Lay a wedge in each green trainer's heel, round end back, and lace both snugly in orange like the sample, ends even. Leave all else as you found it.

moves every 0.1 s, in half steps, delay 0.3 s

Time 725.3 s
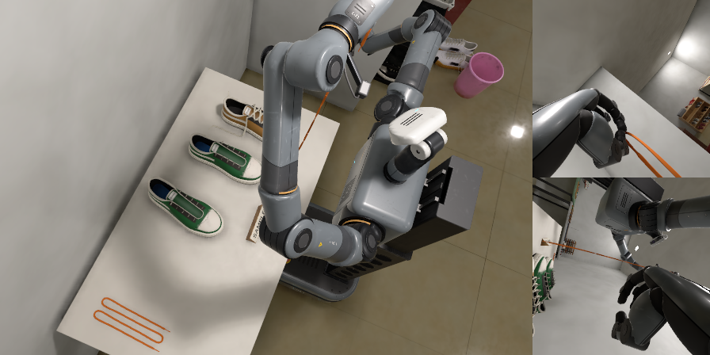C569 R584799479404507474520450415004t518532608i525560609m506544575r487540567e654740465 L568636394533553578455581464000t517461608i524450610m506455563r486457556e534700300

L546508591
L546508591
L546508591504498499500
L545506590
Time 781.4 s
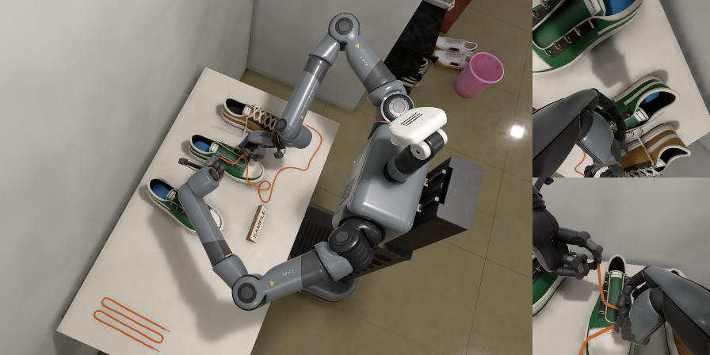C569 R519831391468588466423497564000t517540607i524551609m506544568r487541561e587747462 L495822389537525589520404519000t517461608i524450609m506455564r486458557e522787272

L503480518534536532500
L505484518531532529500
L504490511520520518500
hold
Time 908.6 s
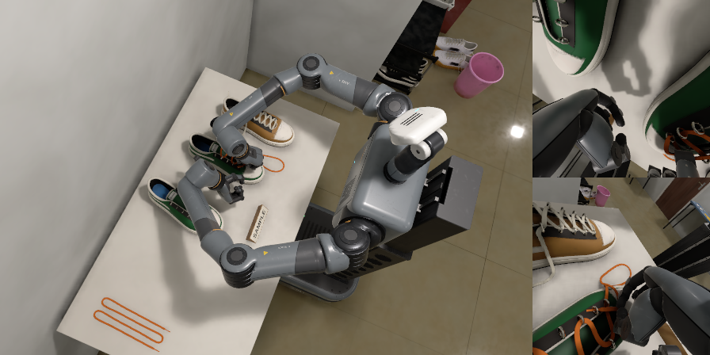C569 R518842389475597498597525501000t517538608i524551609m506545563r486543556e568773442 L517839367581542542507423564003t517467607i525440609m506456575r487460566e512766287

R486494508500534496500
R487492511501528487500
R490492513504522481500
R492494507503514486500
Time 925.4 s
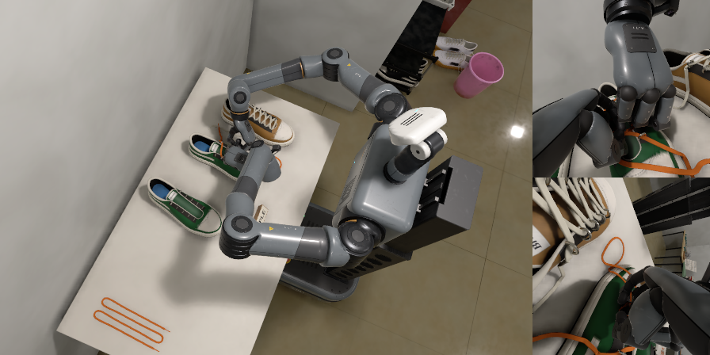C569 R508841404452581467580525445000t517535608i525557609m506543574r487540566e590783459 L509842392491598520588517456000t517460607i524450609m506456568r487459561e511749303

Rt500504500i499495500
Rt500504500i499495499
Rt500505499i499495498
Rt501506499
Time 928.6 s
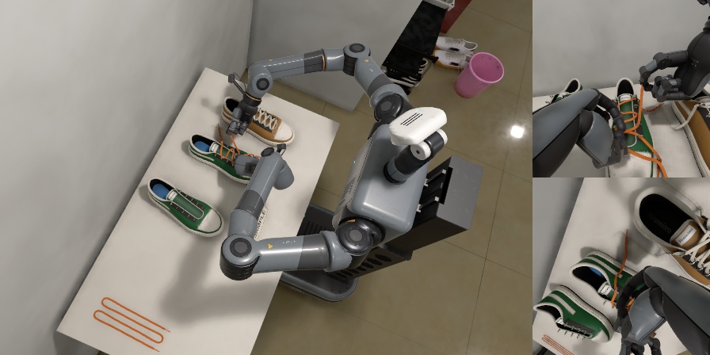C569 R502820406459519411495597523000t517540609i524550610m506545563r486543556e609786466 L518831387502589546600503491000t517460607i524449608m506456568r487459561e511751290

R488478485507462545500
R491484488504470533500
R496492495502486516500
hold
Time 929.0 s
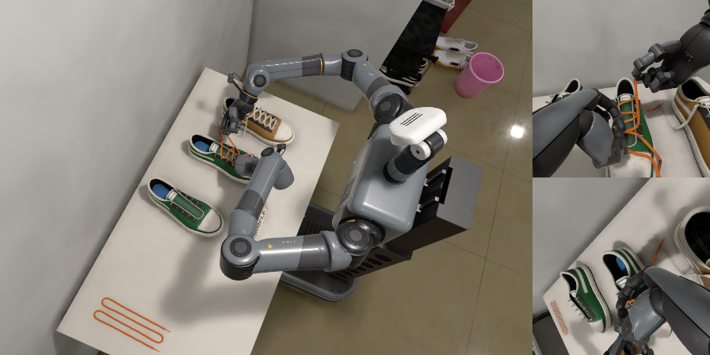C569 R500816403481514403457588521000t516540609i524550610m506545563r486543556e608791463 L518831387502589546600503491000t517460607i524449608m506456568r487459561e511751290

hold
hold
hold
L494498500515486490500t501500500i500500499m500500501r500500501
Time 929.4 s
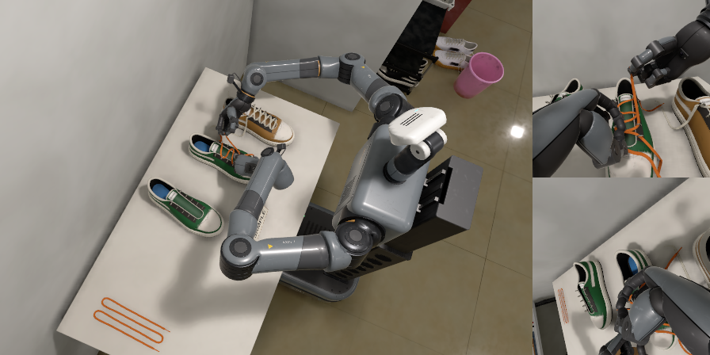C569 R499815403486514402450584519000t516540609i524550610m506545563r486543556e607792462 L518831387502589546600503491000t517460607i524449608m506456568r487459561e511751290

L488494502528470478500t500503500i500496500m500500503r500501503
R499500498 L484492504533464474500t500507501i501491501m500500505r500501505
L485492506535462474500t500508501i501490501m500500505r500501505
L485492506535462474500m500500504
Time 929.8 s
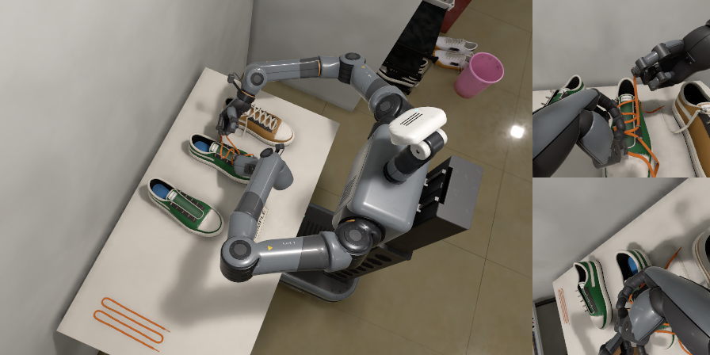C569 R499815403486514402450584519000t516540609i524550610m506545563r486543556e607792462 L516830388503582558600493505000t517462607i524447608m506456570r487459563e511753287

L487492505533462474500i500497500e503522486
L488494507533464474500
L490494506533464474500t501500500i500501500
L490494506533464474500
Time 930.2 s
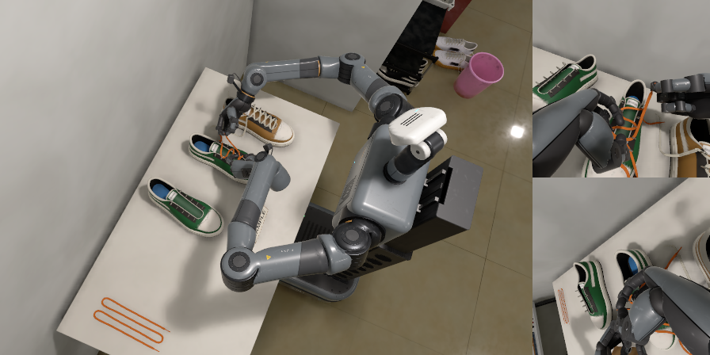C569 R499815403486514402450584519000t516540609i524550610m506545563r486543556e607792462 L513828390499566575593472525004t517468608i525439609m506456575r487460567e512759283

L488492507533464474500
L488494509533464474500
L490494508533462474500
L490492508533462474500
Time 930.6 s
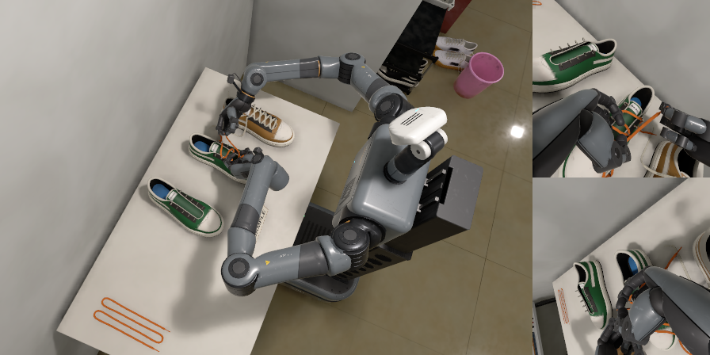C569 R499815403486514402450584519000t516540609i524550610m506545563r486543556e607792462 L510826392488547587576447538004t517468608i525439609m506456575r487460567e513766281

L490492508532466477500
L493496505520480486500
hold
hold
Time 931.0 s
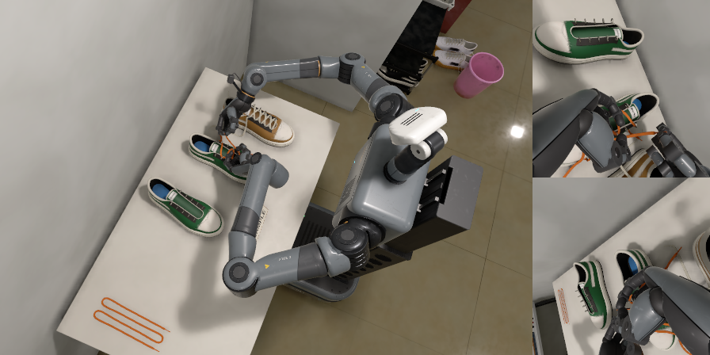C569 R499815403486514402450584519000t516540609i524550610m506545563r486543556e607792462 L507823394471529591552425541004t518468608i525439609m506456575r487460567e515774280

L503500501500500500500
hold
L499500503
L492506514
L488510524
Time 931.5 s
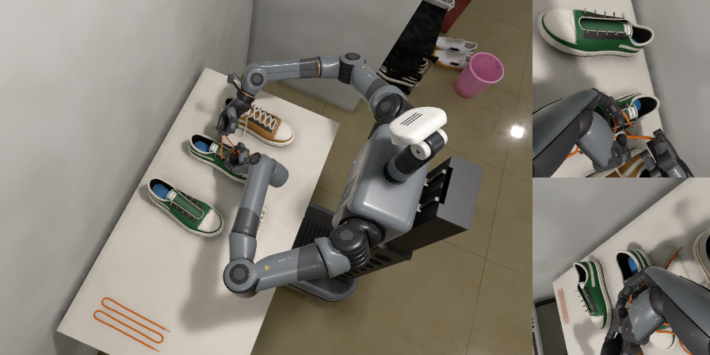C569 R499815403486514402450584519000t516540609i524550610m506545563r486543556e607792462 L507823394469527591549423540004t518468608i525439609m506456575r487460567e515775280

L486510529
L486510529
L489508526
L493506522
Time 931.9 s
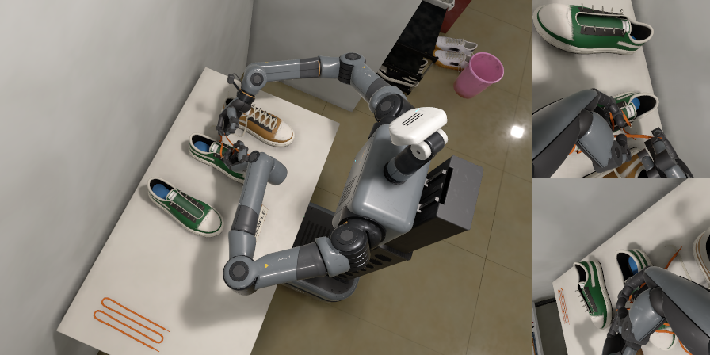C569 R499815402486514402450584519000t516540609i524550610m506545563r486543556e607792462 L505825398469527591549422540004t518468608i525439609m506456575r487460567e515777284

L496504512
hold
hold
L502498499
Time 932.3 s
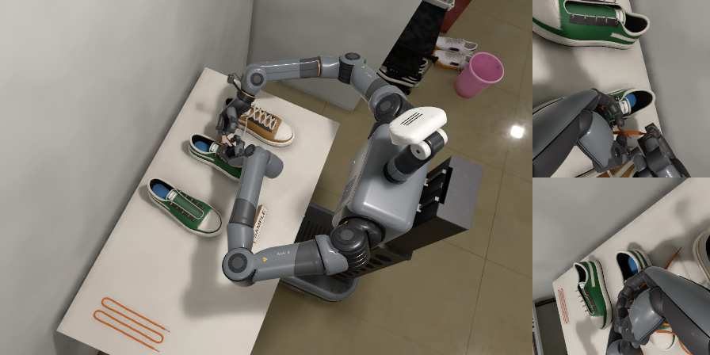C569 R499815403486514402450584519000t516540609i524550610m506545563r486543556e607792462 L503826403469527591549423540004t518468608i525439609m506456575r487460567e514778288

Lt500497500i500503500
Lt500495500i500505500
Li500505500
L500500500t500496500i500505500
Lt500497500i500505500
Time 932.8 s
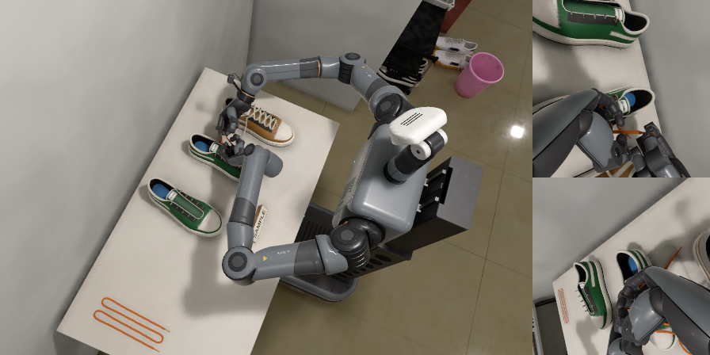C569 R499815403486514402450584519000t516540609i524550610m506545563r486543556e607792462 L503826403469527591549423540002t518467608i525441609m506456575r487460567e514778288

Lt500497500i500505500
Lt500496499i500505499
Lt500495499i500506498
Lt500495499
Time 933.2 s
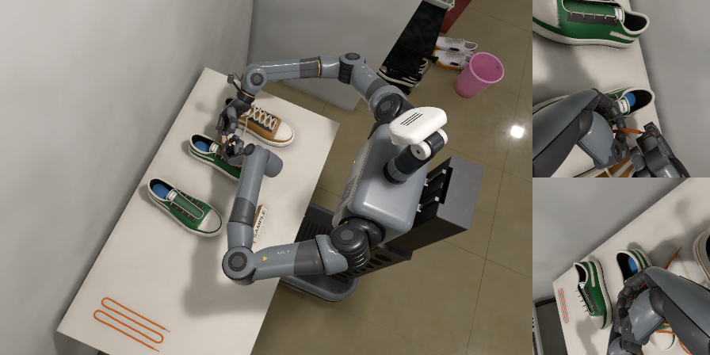C569 R499815403486514402450584519000t516540609i524550610m506545563r486543556e607792462 L503826403469527591549423540000t518463609i524448610m506456575r487460567e514778288

Lt500497498i500503498m500500499r500500499
Lt501495497i500505497m500500497r500500497
Lt501494496i500506496
Lm500500497r500500497
L500502500m500500497r500500497
L502504499m500500497r500500497
Lm500500497r500500497
Lm500500497r500500497
Lm500500497
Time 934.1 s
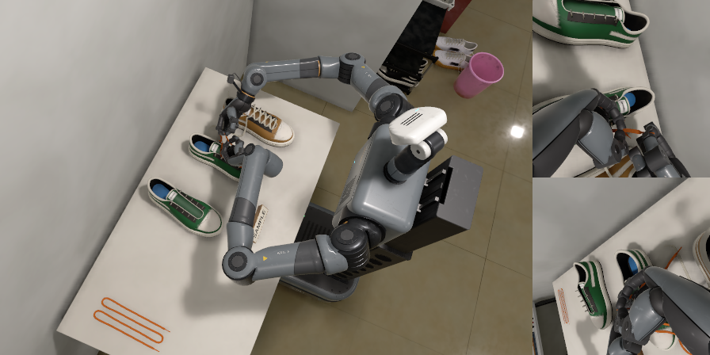C569 R499815403486514402450584519000t516540609i524550610m506545563r486543556e607792462 L503827403469527591549423540000t518461607i524450608m506456571r487460562e514778288

Lm500500497r500499497
Lm500500497
Rt502503497i500498497m500500503r500499503
Rt501497498i500505498m500500506r500497506 Lm500499498r500499499
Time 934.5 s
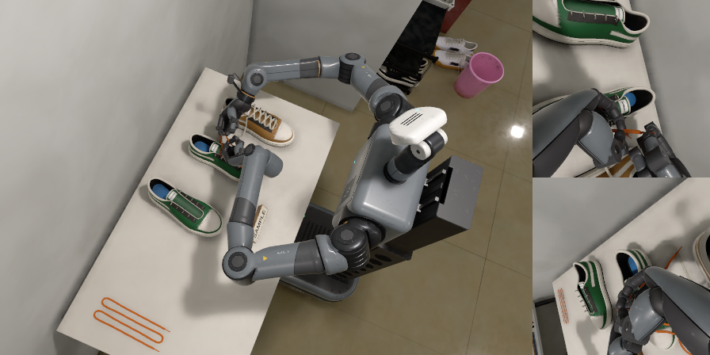C569 R499815403486514402450584519000t516540609i524550610m506545563r486543556e607792462 L503827403469527591549423540000t518461607i524451608m506456566r487459558e514778288

Rt501493499i501509499m500499510r500499507
Rt501492500i501510500r500500507 Lr500498499
Ri500506501m500500505r500500505
Rm500500503
Rr500499502
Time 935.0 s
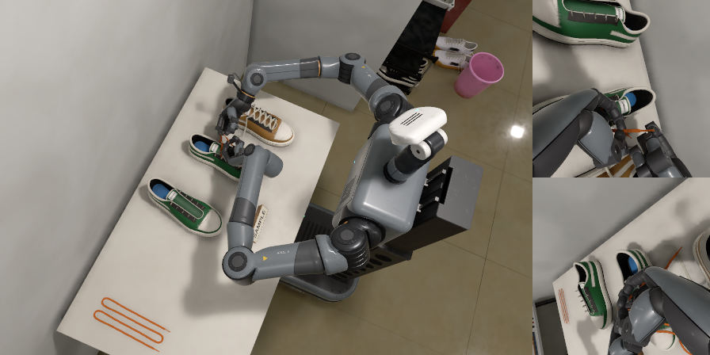C569 R499815403486514402450584519000t517535607i525558608m506544572r487541563e607792462 L503827403469527591549423540000t517461607i524451608m506455564r486458557e514778288

R501500504
R507498517501498497500
R515500533503498490500 L502500499497498499500
R530506538508498477500 L512500493487484488500e494492528
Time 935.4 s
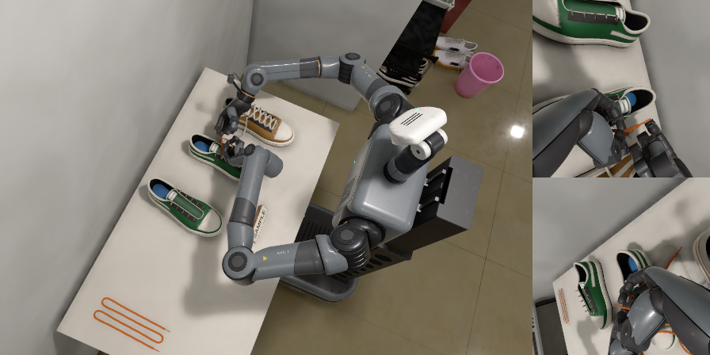C569 R499815403486514402450584519004t517532607i525560609m506544575r487540567e607792462 L503827403469527591549423540000t517461607i524451608m506455564r486457556e514778288

R546512536513498463500 L522502489476468477500
R557518531516496453500 L527502487471460470500
R561524526518496446500 L527504487469460469500
R558528516521496443500 L527504485469460469500
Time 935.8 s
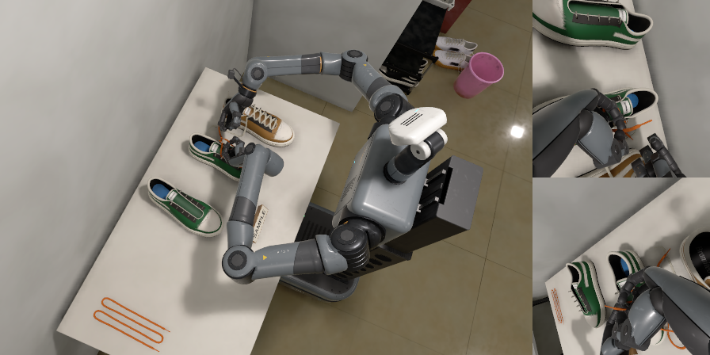C569 R506816410490521403464590523004t517532607i525560609m506544575r487540567e608787465 L505828401461538584537423552000t517461607i524451608m506455564r486457556e513778294

R551532504521496443500 L525504486469460471500
R544536492521496443500 L523508487469460471500
R540538480521494443500 L523512487469460469500e507488564
R536540475521494443500 L523514487469460469500e504470561
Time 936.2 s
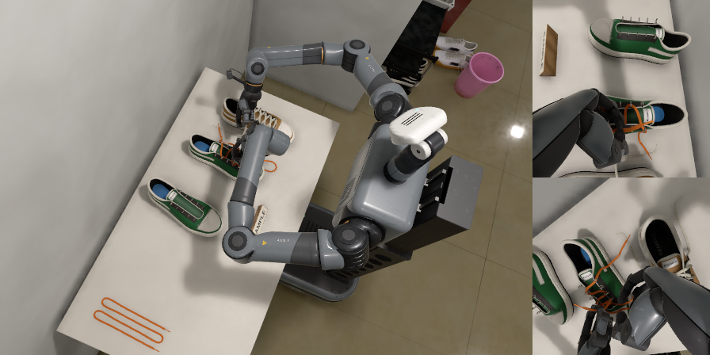C569 R517821414502533406497594533004t517532607i525560609m506544575r487540567e605779467 L510829398452561563506431572000t517461607i524451608m506455564r486457556e514779308

R532538477518496448500 L521516488469460471500e505462556
R519524484513496467500 L521518488471460470500e508466553
L517518489473464474500e510472548
L510510494483478483500e507484529
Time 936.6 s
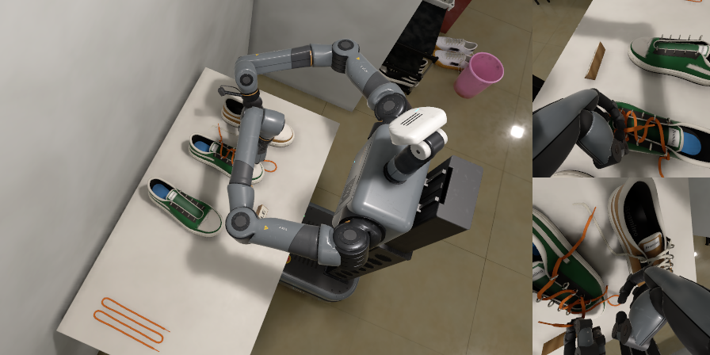C569 R527831409523542412537580548004t517532607i525560609m506544575r487540567e593779462 L516833394455585527465455582000t517461607i524451608m506455564r486457556e516775321

R502500499500500500500
L501500497
hold
hold
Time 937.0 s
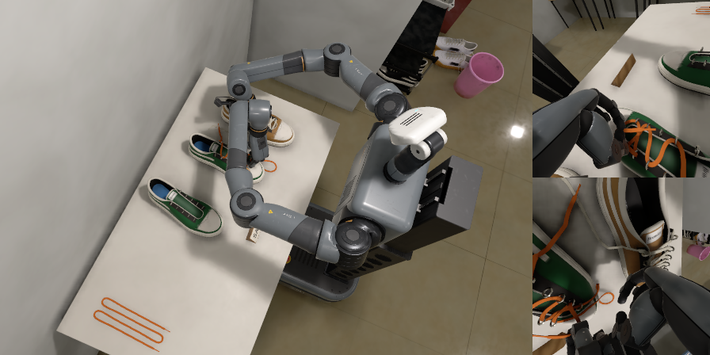C569 R528832409526543413541577550004t517532607i525560609m506544575r487540567e591779461 L518836392463593508446472579000t517461607i524451608m506455564r486457556e517771327

hold
hold
L497506493501512491500e494488490
L494510485501524480500e490486480
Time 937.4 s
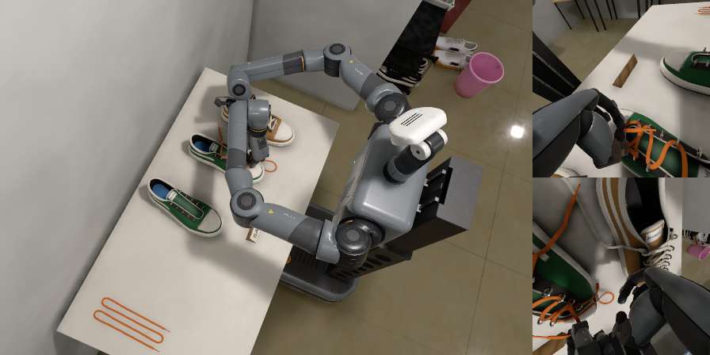C569 R528832408526543413541576550004t517532607i525560609m506544575r487540567e591780461 L518836391464593509446471579000t517461607i524451608m506455564r486457556e517771327

L493512483501528476500e492498479
L495512487502528478500e495506481
L497508493501518487500e496500491
Le499498496
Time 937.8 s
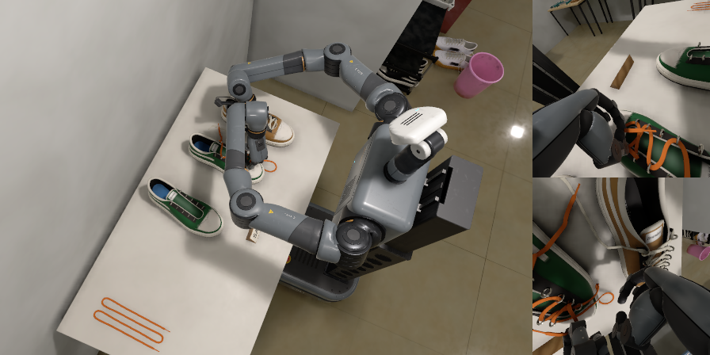C569 R528832408526543413541577550004t517532607i525560609m506544575r487540567e591780461 L518837390473596513453476585000t517461607i524451608m506455564r486457556e516770324

hold
hold
L496500500
L491500499
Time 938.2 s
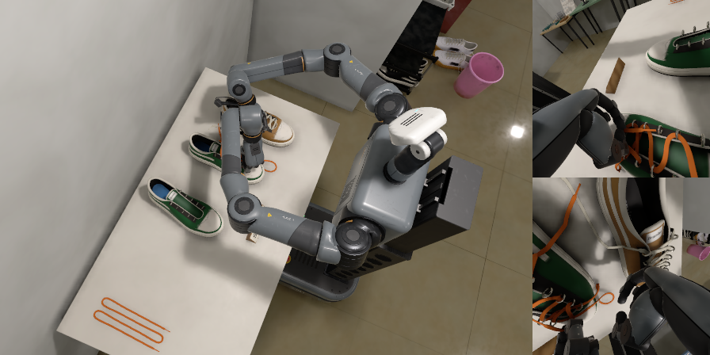C569 R528832408526543413541577550004t517532607i525560609m506544575r487540567e591780461 L518839389483597516460479589000t517461607i524451608m506455564r486457556e515770323

L489500500
L487500501
L489502504499492498500
L491502505500482496500
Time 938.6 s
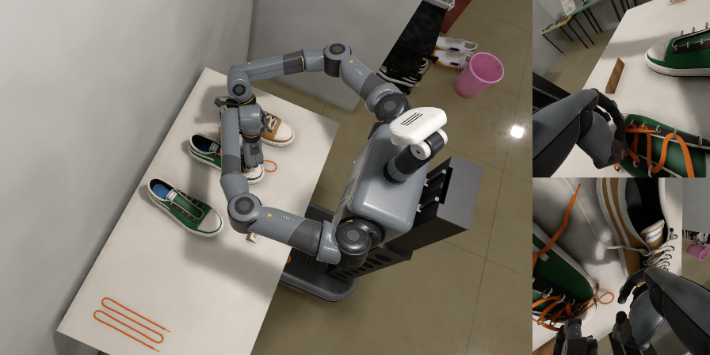C569 R528832408526543413541576550004t517532607i525560609m506544575r487540567e591780461 L516839389483597516460479589000t517461607i524451608m506455564r486457556e515770323

L493502509500472496500
L494500513498464494500
L495500515499462492500
L492500512500462494500
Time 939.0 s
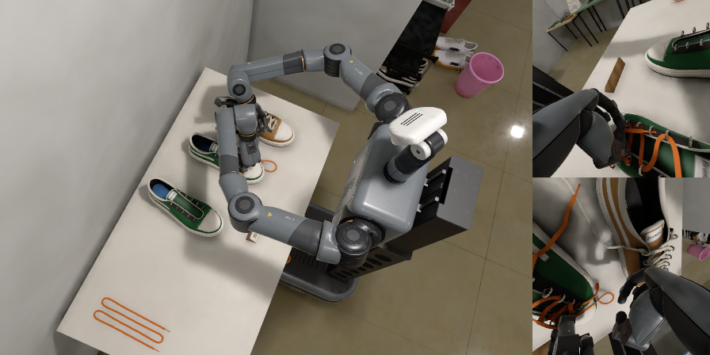C569 R528832408526543413541577550004t517532607i525560609m506544575r487540567e591780461 L514839389483598514452480585000t517461607i524451608m506455564r486457556e516771324

L490500508500462496500
L488500507500464496500
L484498504500466496500
L484494502501468497500
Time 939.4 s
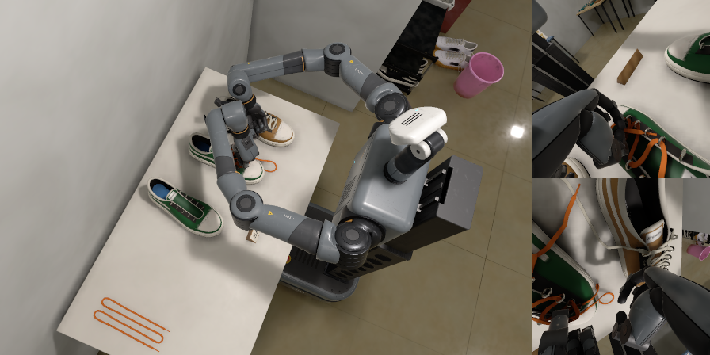C569 R528832409526543413541577550004t517532607i525560609m506544575r487540567e591780461 L513839392485599508429484568000t517461607i524451608m506455564r486457556e517774326

L482494498502474499500
L483496496502480499500
L489498498
hold
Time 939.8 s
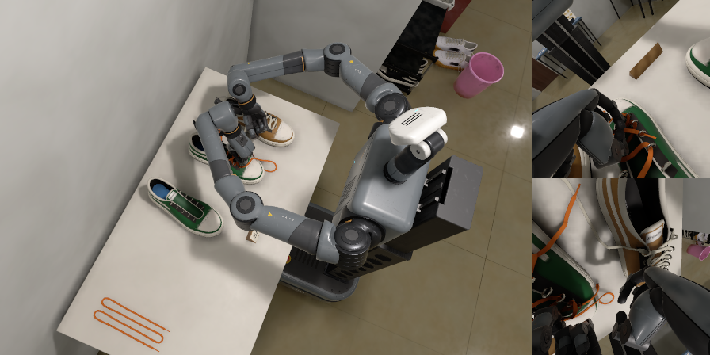C569 R528832409526543413541577550004t517532607i525560609m506544575r487540567e591780461 L509839393486599505413485546000t517461607i524451608m506455564r486457556e517775325

hold
hold
Rt500505500i499495500 Lt501497498i500503498m500500501r500501501
Lt500501499i500497499m500501505r500502504
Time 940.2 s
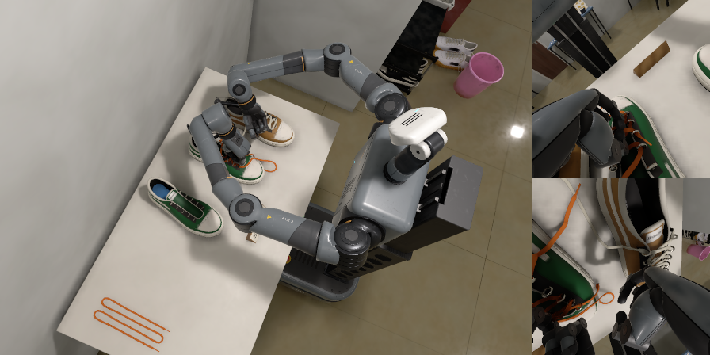C569 R528832408526543413541576550004t517532607i525560609m506544575r487540567e591780460 L507838392486599505410486542000t517461607i524451608m506455564r486457556e517775324

Ri499495500 Lt500505500i501491500m500502508r500501507
Rt500503500i499495500 Lt500507501i501490501m500500506r500502509
Rt500503500i499495500 Lt501507501i501491501m500500506
Rt500503500 Lt500504501i500496501m500500505r500501504
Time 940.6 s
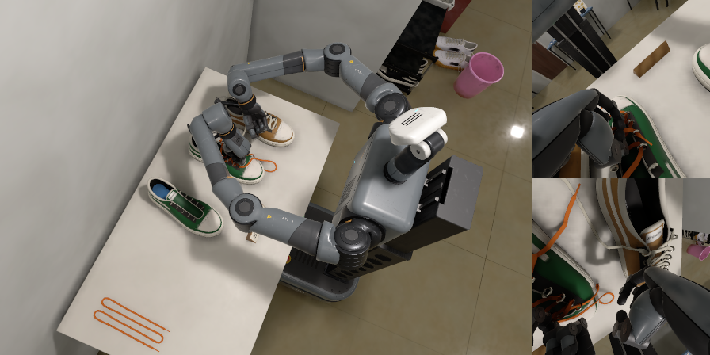C569 R528832408526543413541576550000t517536607i525556609m506544575r487540567e591780460 L507838392486599505411485542000t517461607i524449608m506456566r487458558e517775324

Rt500504500 Lt500501500
Rt500501500
R495498498504490511500t501502499i500497498m500500499r500500499 L499488498
R486496491515474528500m500500497r500500497 L494468496504500499500
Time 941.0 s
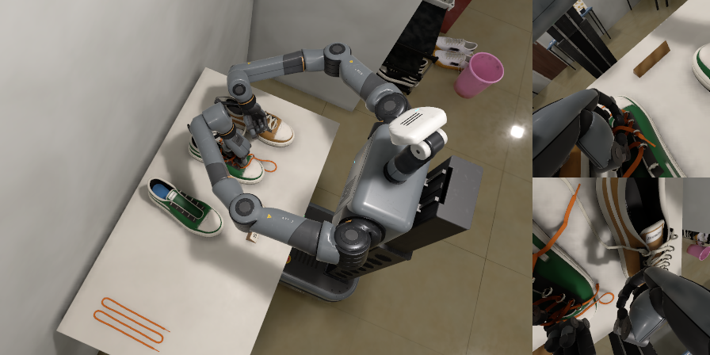C569 R528832408526543413541577550000t517539608i524551609m506544575r487540567e591780460 L507838393486599505411485542004t517468608i525439609m506457575r487460566e517775324

R479494485525462542500i500497498 L486460491518500495500
R476492482527458547500m500500497r500500497 L474470482533500491500
R476492482527456547500m500500497r500500497 L466482474544502487500
R478492483526456546500m500500497r500501498 L465486475549502483500
